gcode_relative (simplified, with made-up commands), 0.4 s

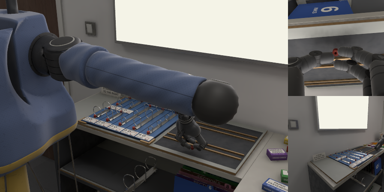R 509 -528 822, 43 0 -90, 13 99 6, 2, tips 0 -15 159, 15 13 161, -15 6 158. Base. Camera -736 -1113 1599, 77 52 -36, 56 -83 -1

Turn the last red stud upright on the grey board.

G91 G1 X-1.3 Y0.2 Z-2.1 A0.1 B-14.5 C-0.5 S0.0
